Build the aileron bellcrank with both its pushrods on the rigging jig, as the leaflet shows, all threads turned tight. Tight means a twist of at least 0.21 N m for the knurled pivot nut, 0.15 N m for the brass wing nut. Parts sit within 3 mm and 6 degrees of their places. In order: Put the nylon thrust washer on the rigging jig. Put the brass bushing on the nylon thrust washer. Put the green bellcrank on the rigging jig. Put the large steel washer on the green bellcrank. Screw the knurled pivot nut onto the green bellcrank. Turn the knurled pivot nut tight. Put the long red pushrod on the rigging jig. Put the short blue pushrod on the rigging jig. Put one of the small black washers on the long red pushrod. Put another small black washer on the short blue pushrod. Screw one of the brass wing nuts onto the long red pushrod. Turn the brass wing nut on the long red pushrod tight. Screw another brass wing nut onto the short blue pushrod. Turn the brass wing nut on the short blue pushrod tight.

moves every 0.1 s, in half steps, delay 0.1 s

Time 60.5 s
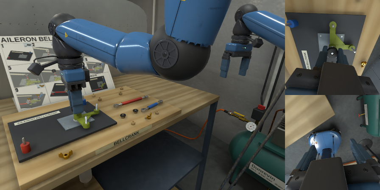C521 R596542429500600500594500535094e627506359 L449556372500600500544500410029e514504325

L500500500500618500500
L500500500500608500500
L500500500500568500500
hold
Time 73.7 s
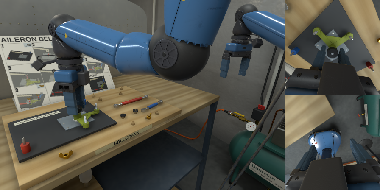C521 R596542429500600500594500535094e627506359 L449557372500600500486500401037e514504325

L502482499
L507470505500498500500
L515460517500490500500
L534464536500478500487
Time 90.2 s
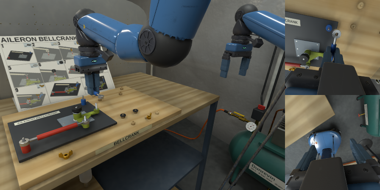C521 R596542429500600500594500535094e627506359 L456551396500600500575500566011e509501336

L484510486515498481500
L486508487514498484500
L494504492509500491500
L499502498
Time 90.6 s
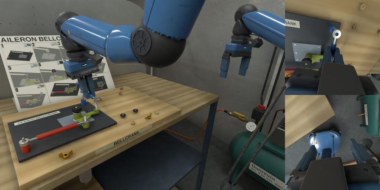C521 R596542429500600500594500535094e627506359 L453553393513599511573483566011e506501334

L501504502
L501506502
L500506500
L499506498
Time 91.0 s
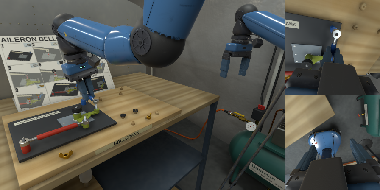C521 R596542429500600500594500535094e627506359 L453555393514598512573481565011e506501334

hold
hold
hold
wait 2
L500502500
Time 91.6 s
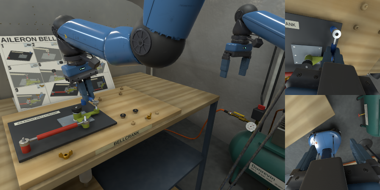C521 R596542429500600500594500535094e627506359 L453555393514598513573481565011e506501334

L500504500
L500504500
L500506500
hold
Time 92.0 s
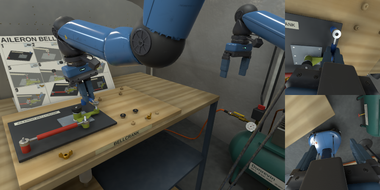C521 R596542429500600500594500535094e627506359 L453556393514598512573481565011e506501334

hold
hold
L500510500
L500520500
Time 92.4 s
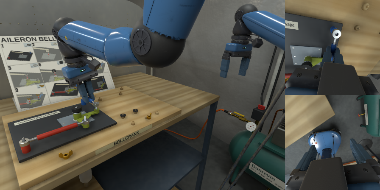C521 R596542429500600500594500535094e627506359 L453557393514598513573481565011e506501334

L500516500
L500506500
L500502500
hold
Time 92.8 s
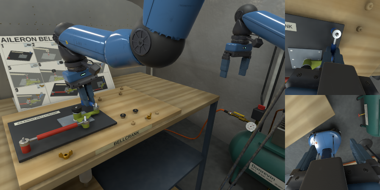C521 R596542429500600500594500535094e627506359 L453560393514598512573481565011e506501334

hold
L502500499500500500510
hold
hold
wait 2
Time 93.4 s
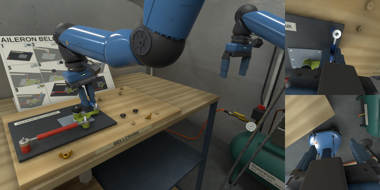C521 R596542429500600500594500535094e627506359 L453560393514598513573481565021e506501334

hold
L500496500
L500488500
L500476500498500501500
L503468496493500508500
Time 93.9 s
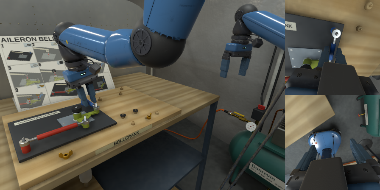C521 R596542429500600500594500535094e627506359 L453559393514598512573481565021e506501334

L512464492488498515511
L538466483484496517500
L565470474485496514500
L583482469491496509500
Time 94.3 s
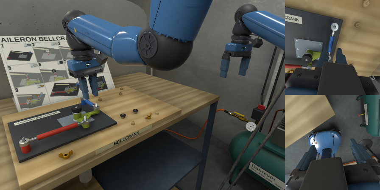C521 R596542429500600500594500535094e627506359 L457552391504600504574494567031e511502332

L590498470497496504500
L588516471498496501500
L579530474499496498500
L552540483
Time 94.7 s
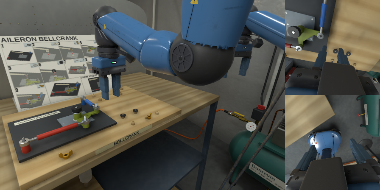C521 R596542429500600500594500535094e627506359 L476551384499600500572501570032e523506321

L525542492
L510528497
hold
hold
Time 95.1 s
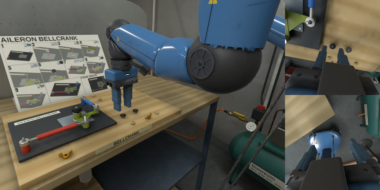C521 R596542429500600500594500535094e627506359 L484559382500600500571500571032e528506316

hold
L500524500
L500544500
L500534500
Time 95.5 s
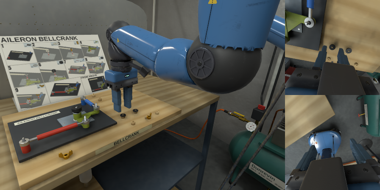C521 R596542429500600500594500535094e627506359 L484561382500600500571500571032e528506316

L500514500
hold
hold
L502498499501500502468
